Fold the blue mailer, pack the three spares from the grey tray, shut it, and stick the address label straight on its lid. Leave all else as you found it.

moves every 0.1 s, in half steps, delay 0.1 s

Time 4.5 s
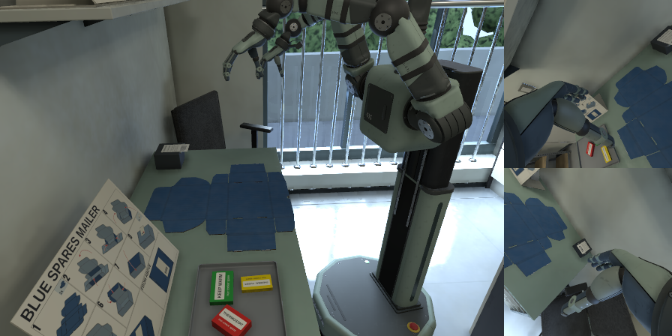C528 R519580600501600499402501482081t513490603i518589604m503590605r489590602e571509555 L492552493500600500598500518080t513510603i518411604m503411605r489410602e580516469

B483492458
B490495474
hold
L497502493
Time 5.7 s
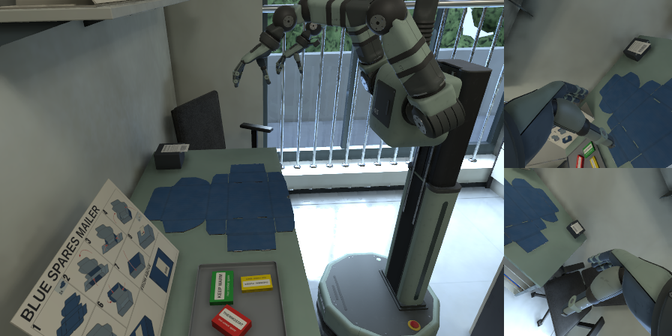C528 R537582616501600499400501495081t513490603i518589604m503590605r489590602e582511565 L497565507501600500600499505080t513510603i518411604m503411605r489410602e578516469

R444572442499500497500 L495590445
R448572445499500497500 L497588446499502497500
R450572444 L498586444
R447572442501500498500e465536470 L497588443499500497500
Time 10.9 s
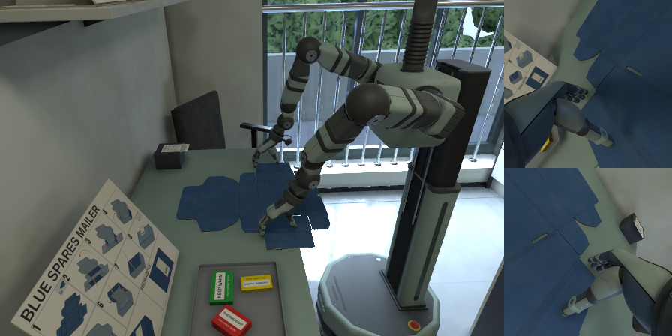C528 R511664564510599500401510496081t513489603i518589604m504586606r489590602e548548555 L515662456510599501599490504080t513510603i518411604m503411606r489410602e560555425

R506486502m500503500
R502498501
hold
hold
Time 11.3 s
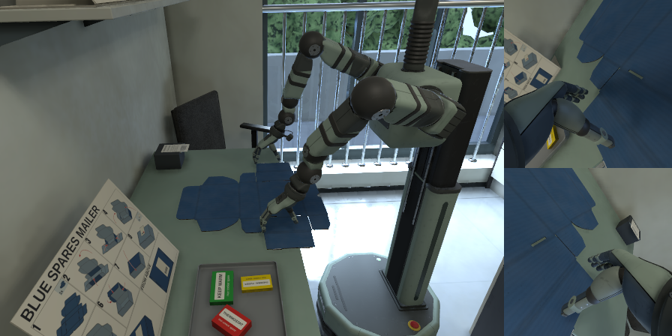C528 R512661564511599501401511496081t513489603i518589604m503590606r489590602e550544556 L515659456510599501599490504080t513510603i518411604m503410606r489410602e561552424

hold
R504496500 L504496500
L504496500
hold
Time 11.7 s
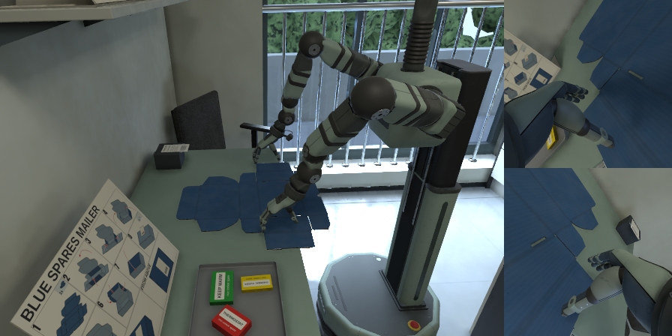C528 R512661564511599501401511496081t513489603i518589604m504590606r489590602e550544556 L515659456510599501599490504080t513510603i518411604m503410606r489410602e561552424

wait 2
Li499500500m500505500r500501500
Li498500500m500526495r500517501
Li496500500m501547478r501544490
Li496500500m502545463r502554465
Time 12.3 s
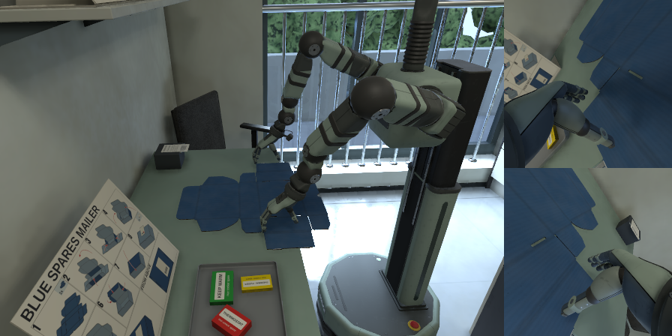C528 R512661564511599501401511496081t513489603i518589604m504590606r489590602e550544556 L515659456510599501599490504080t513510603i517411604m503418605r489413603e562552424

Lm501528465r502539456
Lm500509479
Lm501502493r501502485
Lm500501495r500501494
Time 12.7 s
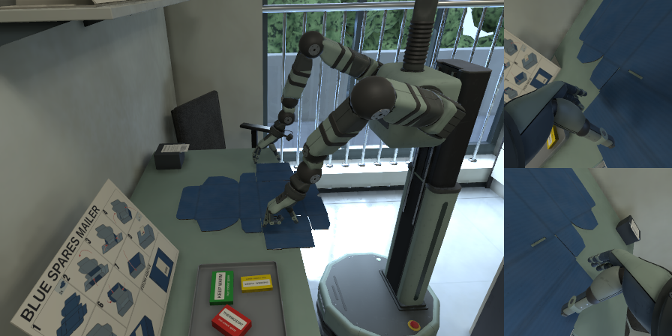C528 R512661564511599501401511496081t513489603i518589604m504590606r489590602e550544556 L515659456510599501599490504061t513510603i513412604m505463568r491467563e562552424

Lr500500496
Ri499500500m500494500r500499500
Ri498500500m500474496r500483501
Ri496500500m501454479r501456489 Lm500500499
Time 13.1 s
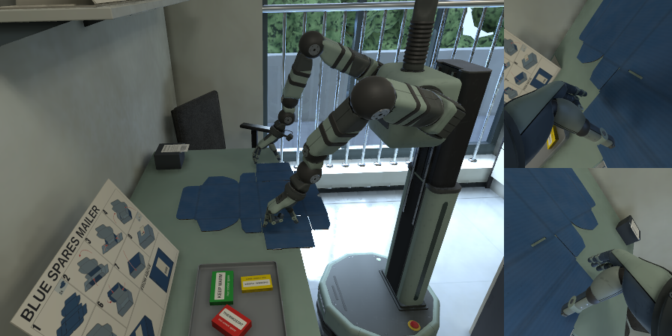C528 R512661564511599501401511496081t513489603i518589604m504589606r489590602e550544556 L515659456510599501599490504060t513511603i513412604m505464563r492467556e562552424

Ri496500500m501455465r502446464
Rm501472462r502462455
Rm500490476r501485464
Rm501498489
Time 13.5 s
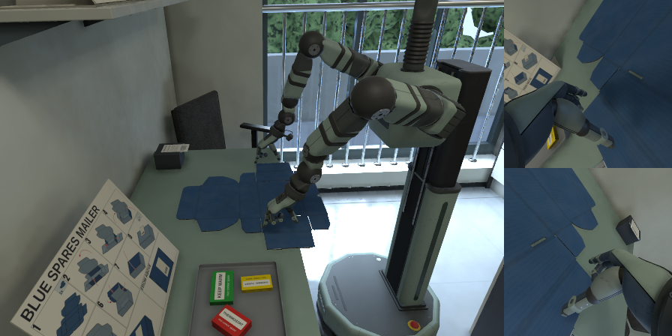C528 R512661564511599501401511496062t513489603i514589604m504539574r491535573e550544556 L515659456510599501599490504060t513511603i513412604m505463562r492467556e562552424

Rm500499496r500500494
R500498500499496502500t500502501i500498501 L505496508500502500500
R482496495492474512500t500505501i500495501 L513492546501508503500
R462496492485452523500t500508501i500491498 L522486588500514507500e475496546
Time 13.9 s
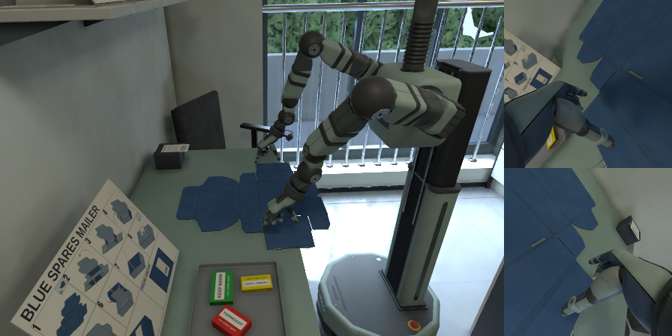C528 R511661564510599500401510495060t513490603i513588604m505537563r491534556e550544556 L516659456510599501599490504060t513511603i513412604m505464562r492467556e561551424

R451496495481442529500t500510497i500490493 L525482609500516507500e469496566
R450496496480440530500t500510493i500490489 L524482613498516506500e470494571
R451494492479440529500i499493490 L527484613500516507500e472496584
R450492489480440530500 L529486609500516507500e476496589
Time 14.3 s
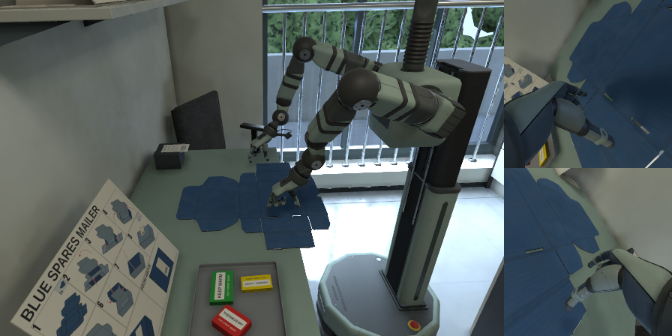C528 R501660561494599488410489458042t512500602i513575599m505536563r491534555e546551571 L520656477506600500600494493060t513511603i513412604m505464562r492467556e556550436

R451492487479440532500t495495494i500497496 L527494601501516506500
R454496487480442530500t497495491 L524508592501514506500
R465508492485454523500t498499488e509608560 L516526560502510504500e488514545
R476522494489468517500t499502492e517606551 L509540527e484542528
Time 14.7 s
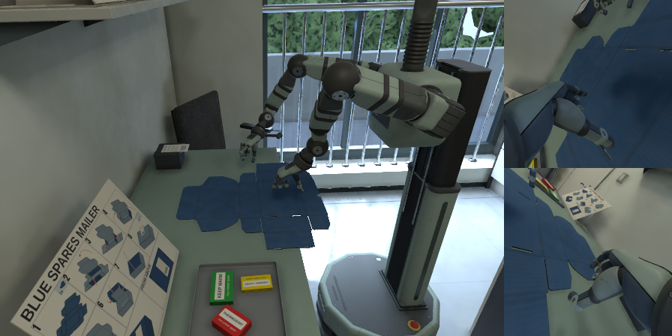C528 R490659558482593468441464428035t513506600i513570592m505536563r491534555e544570585 L525655499501600500598499481060t513511603i513412604m505464562r492467556e551550455

R478526493491476513500t500503495e522618536 L505548510
R484520495495482511500t500502500i500497499m500500499e525602521 L504538505499500502500
Rt500500499i500501500m501500500 L503518499
Rt500501499i500501500 L503502499
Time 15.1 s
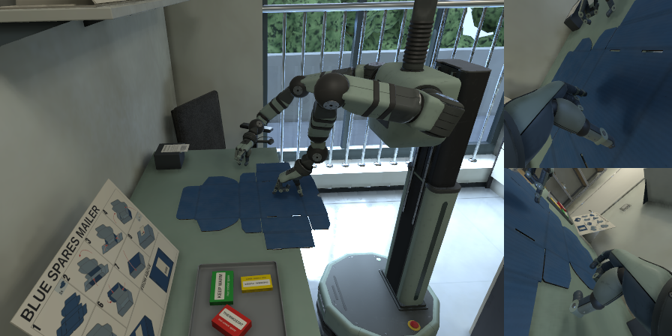C528 R485664557481589458461454420032t513508592i513569591m505536562r491534555e548592594 L526664504500600500598500479060t513511603i513412604m505464562r492467556e549558460

R502494497t500501498
hold
R502498497m499500500
hold
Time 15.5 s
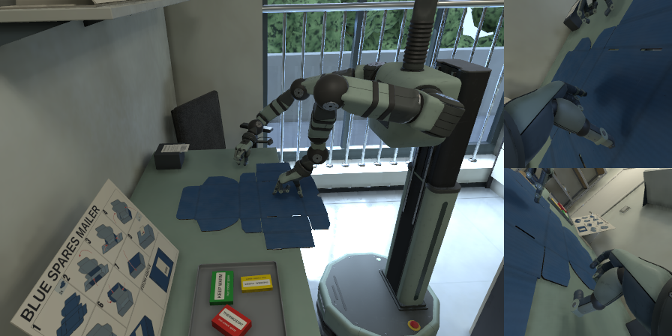C528 R484664557480588458462453420031t513509591i513570591m506536563r491534555e548593594 L526664504500600499598500479060t513511603i513412604m505464562r492467556e548559461

hold
hold
R506496494 L502498497
R504496493
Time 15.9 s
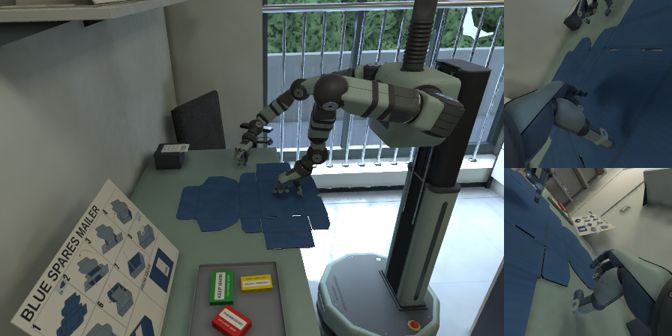C528 R484664557480588458462453420031t513509591i513570591m505536562r491534555e549593594 L526664504500600499598500479060t513511603i513412604m505464562r492467556e548559461

R503496495
L501500498
hold
hold
R504502498 L504512498
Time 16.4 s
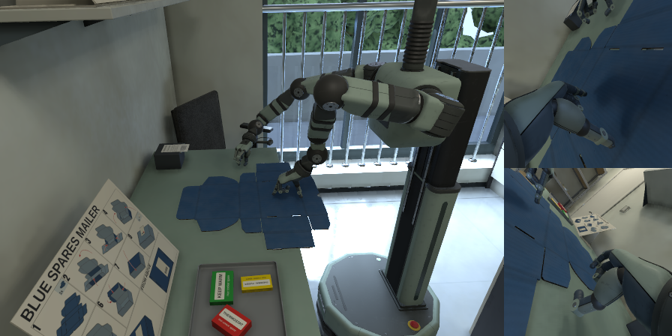C528 R485664557480588458462453420031t513509591i513570591m505536562r491534555e548593594 L525664504500600499598500479060t513511603i513412604m505464562r492467556e548559461

R507510497 L504526498502500501500
R508516495 L504524498501502510500
R504514493 L507508497499500523500
R504508493 L508498498499500531500
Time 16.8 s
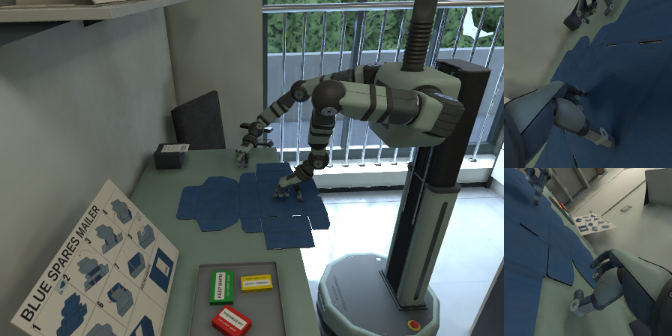C528 R485667557480588458462453420031t513509591i513570591m505536562r491534555e549595594 L526668503495600500598505479060t513511603i513412604m505464562r492467556e548563461

L510496499499500531500
R503498495 L508498498499500521500
R503498492500498500500 L504500500
R505498482 L503500499501500503500
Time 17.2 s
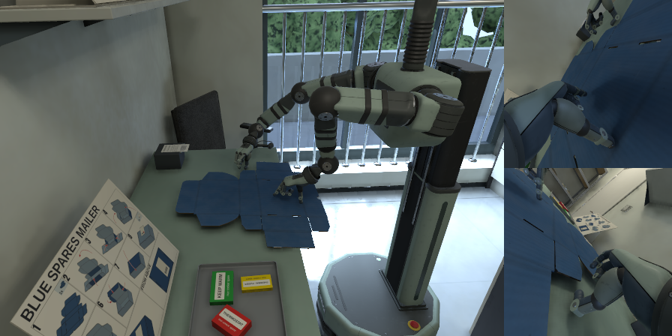C528 R485668556480588458462453420031t513509591i513570591m505536562r491534555e549597593 L526668504478598499595521479060t512511603i513412604m505464562r492467556e547568467

R505498470500500500500
R505496463
R506496458 L501500498500500500500
R505498470 L499502497500500488500t502499500
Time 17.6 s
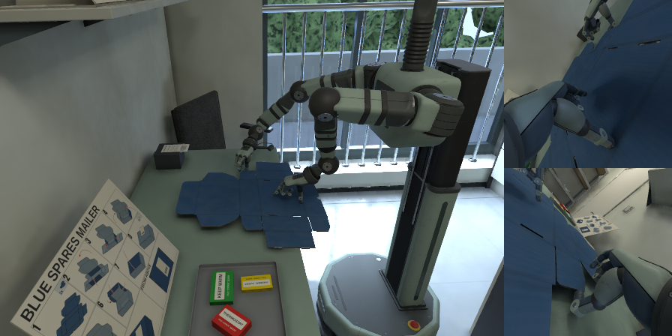C528 R485668550480588458462453420031t512509591i513570591m505536562r491534555e548595590 L526668504478597499595522478061t512511603i513412604m505464562r492467556e547569467

R505498484 L495502497501498477500t502498501
L494502498502500468500
R502494497 L494502498501500465500
R501492491507492497500 L496502500502500468500
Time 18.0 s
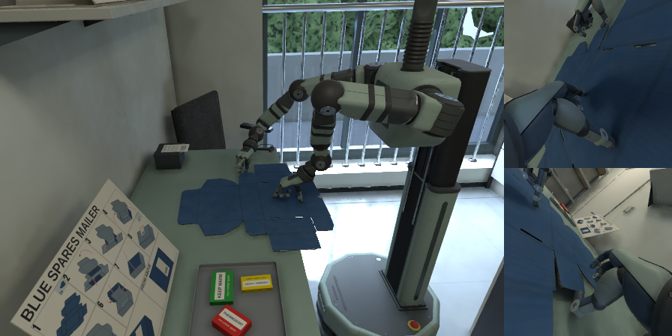C528 R486668547480588457462453420031t512509591i513570591m505536562r491534555e546593588 L526669503496600499598504479060t513511603i513412604m505464562r492467556e548563464

R502486482516482494500 L496502500502500471500
R505480477519476493500 L498502499502500482500t499500500
R507474474520474494500t501500499 L502506497501500491500t499501500
R510472470519472493500
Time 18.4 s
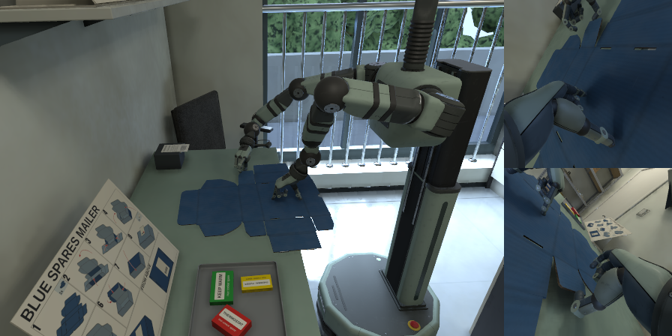C528 R486665545489593465472463411032t511509591i513570591m505536562r491534555e545591585 L525668504512599501597489479060t513510603i512411604m505464562r492467556e548560459

R511472464515472495500
R509476456515478495500t503501499 Li502499500
R508480448517488496500 Li503499500
R509488442517496496500
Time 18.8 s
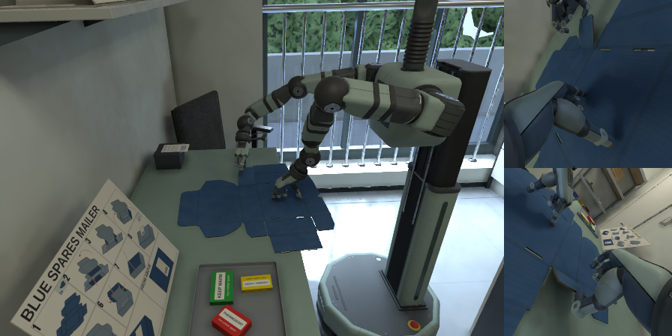C528 R487659539497597476487476404032t511508591i513570591m505536562r491534555e543588580 L525668504512599501597489479060t513511603i511411604m505464562r492467556e548560459

R510500440517500496500t504501499 Li504499500
R510514440517500496500 Li504500500
R509526442515500495500 Li505500500
R507534445515502495500
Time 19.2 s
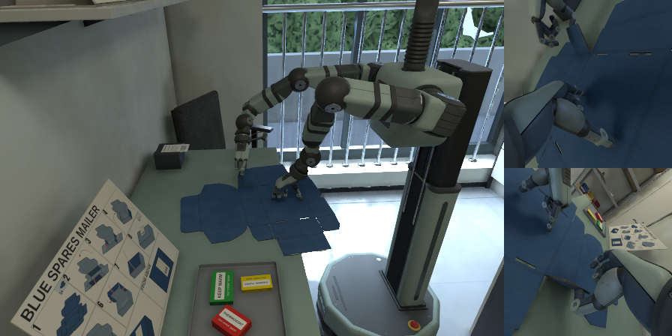C528 R488659528499599489488489401031t514510591i513570591m505536562r491534555e542577568 L525668503512599501597489479061t513511603i512410603m505464562r492467556e548560459

R503528454516502498500 Li504500501
R504532464513500499500
R503534473507500500500 Li503500501
R503534481
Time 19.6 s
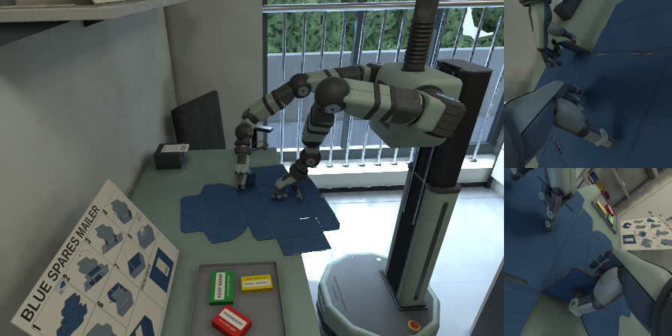C528 R488665519500600499488499401033t515508591i513570591m505538562r491534555e542580559 L525668503512599501597489479061t513511603i513410603m505464562r492467556e548560459

R505538484t500502499
R505520496t500504499 Li503502501
R506492509494502498500t500506499
R505468518490500501500t500506499m501496503
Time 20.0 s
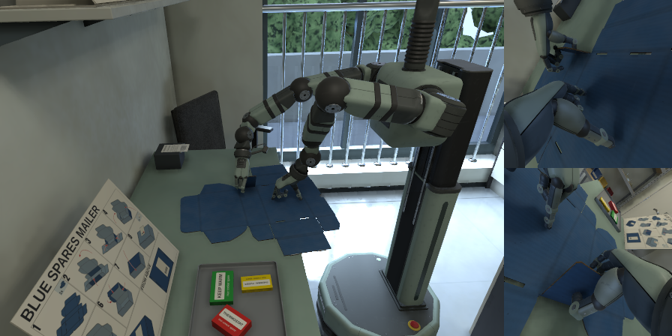C528 R488667518500600502488502401036t513506591i513570591m505539561r491534555e543584558 L525668503512599501597489479061t513511603i513410604m505464562r492467556e548560459

R504446519489500502500t501506498m501497501
R504434524490502501500t500504498m501498501 Li502501500
R503432525490500501500t500502499m500500499
R501452520493500500500t499500500
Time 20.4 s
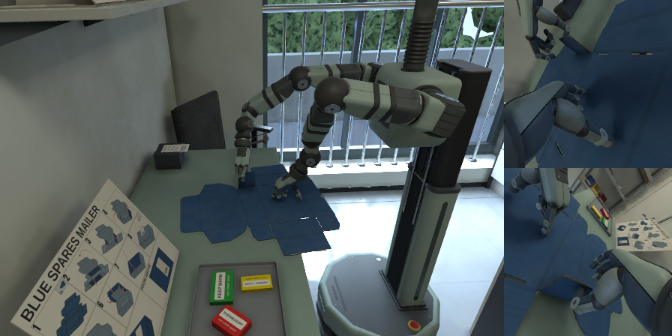C528 R489656522499600495487495401027t513512590i513570591m506535563r491534555e542574559 L525668503512599502597489479061t513511603i514410603m505464562r492467556e548560459

R502480508t500497501m499501499 Li501502501
R502496501 Li501503501
Rt500497501m500501500 Li501503501
hold
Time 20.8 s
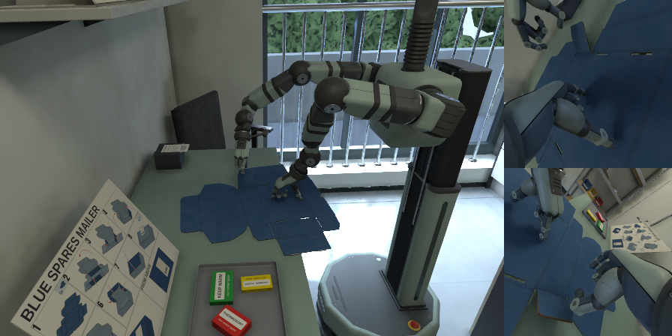C528 R488652524499600493487493401030t513510591i513570591m505536562r491534555e542569561 L525668503512599502597489479061t513511603i514410603m505464562r492467556e548560459

Li501505501
R502500501 Li501506502
R501502503 Li501508502
R501502503 Li501509503
Li501511503
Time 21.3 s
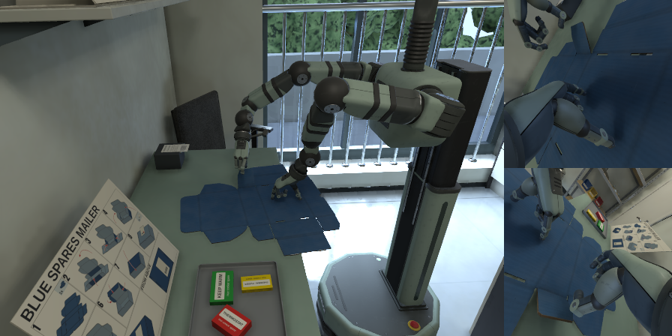C528 R488652524500600493487493401031t513509591i513570591m505537562r491534555e542570562 L525668503512599502597489479061t513511603i513411603m505464562r492467556e548560459

Li501512503
Li501513503
Li501513503
hold
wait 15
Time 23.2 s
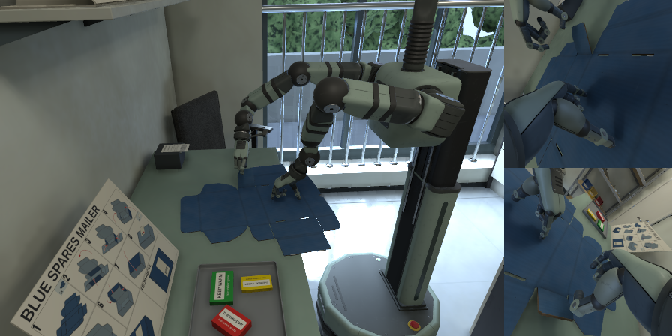C528 R488652525500600493487493401031t513509591i513570591m505537562r491534555e542570562 L524668504511599502597489479059t513511603i513414604m505464562r492467556e548560459

hold
hold
hold
hold
hold
hold
hold
Li500512502
hold
hold
hold
hold
hold
Li501511502
hold
hold
hold
hold
Li502511502
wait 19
Li500511502
hold
hold
hold
hold
hold
hold
Li501511502
hold
hold
hold
hold
Li502511502
hold
hold
Li501511503
R503498502497500501500
R498498518487496501500
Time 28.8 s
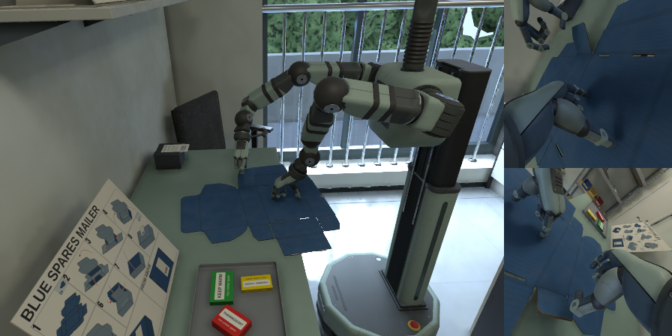C528 R488652525500600493487493401031t513509591i513570591m505537562r491534555e542570562 L524668504511599502597490479059t513511603i513415604m505464562r492467556e548560459

R492502535475492503500 L510514499i501511502
R488506547467490503500e509620596
R488522547475492503500e523634575 L508516498
R489540543485498505500e529614540
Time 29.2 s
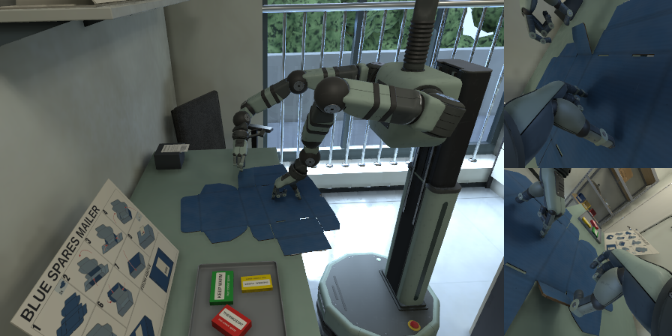C528 R486653529499597477493477403031t513509591i513570591m505537562r491534555e542584575 L524668504511599502597490479059t513511603i513415605m505464562r492467556e548560459

R500544512492496502500e520574506
R509530475500492500500e506532483
R513508451510490499500e494500465 Li502509502
R512488445514492500500
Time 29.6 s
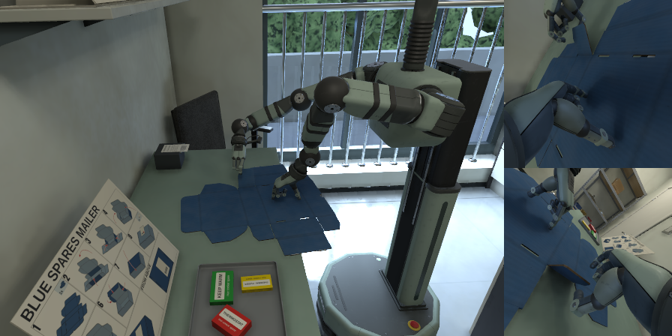C528 R485661533499595470497470405031t513509591i513570591m505537562r491534555e546600578 L524668504510599502597491479058t513511603i512417605m505464562r492467556e548560459

R512482445516494501500
R514488445519498500500t499500500
R513496447519500500500
R514506449517500499500
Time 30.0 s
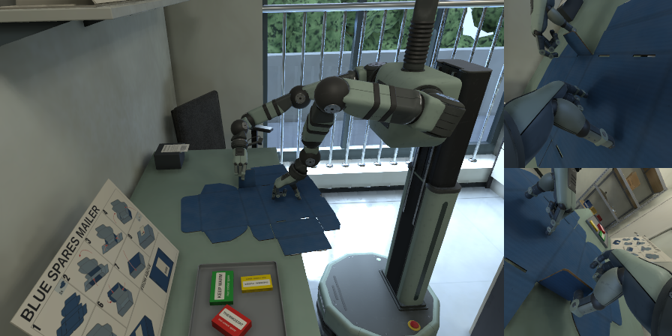C528 R487659522500598482501482402032t513509591i513570591m505537562r491534555e544593569 L524668504510599502597491479058t513511603i513417605m505464562r492467556e548560459

R512518453517500499500
R511526457516500501500
R510532463513500501500
R508534469510500499500t500501499
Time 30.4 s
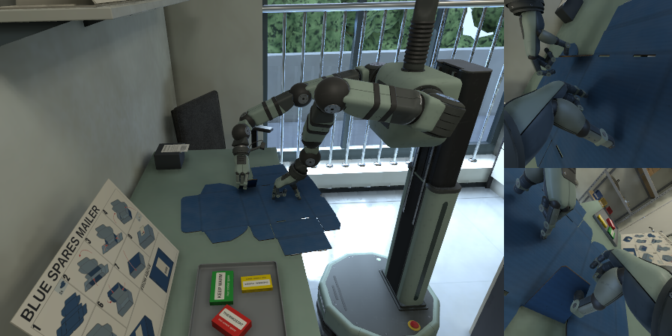C528 R489663513500600495501495400032t512509591i513570591m505537562r491534555e543589559 L524668504510599502597491479058t513511603i513417605m505464562r492467556e548560459

R508534477506500499500 L511516498
R507532485
R502510497499500502500
R500476512497500501500e496492509
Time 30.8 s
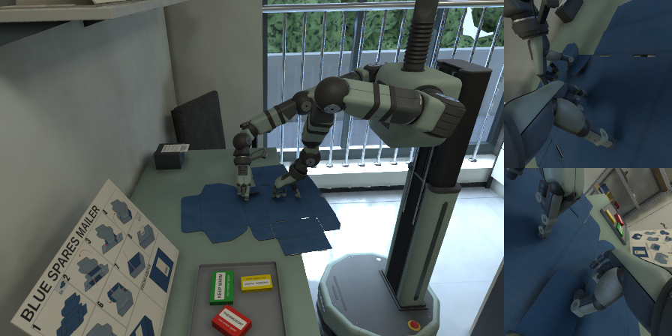C528 R491670507501600500501500400031t512510591i513570591m505537562r491534555e545597556 L524668504510599502597491479058t513511603i513417605m505464562r492467556e548560459

R499450521496500500500t501499500
R501444524494500501500
R501438524493500500500
R501432524491500499500
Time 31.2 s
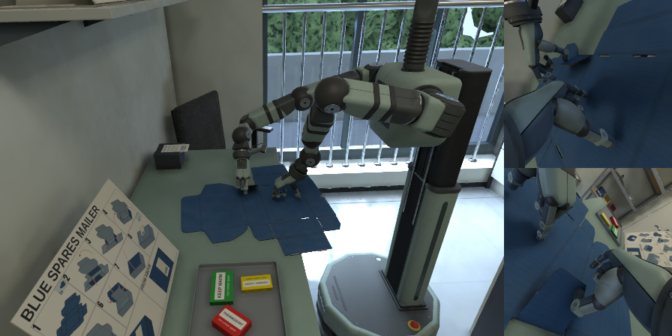C528 R490662511500600497501497400031t513509591i513570591m505537562r491534555e544590558 L524668504510599502597491479058t513511603i513417605m505464562r492467556e548560459

R502448518493500500500
R503476509
hold
hold
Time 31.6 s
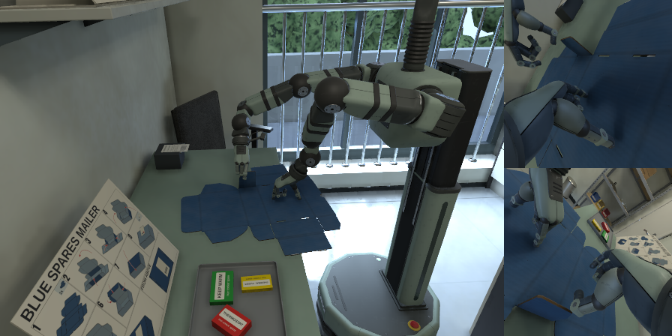C528 R489652514500600493501493400031t513509591i513570591m505537562r491534555e542580559 L524668504510599502597491479058t513511603i513416605m505464562r492467556e548560459

R503500499
hold
hold
hold
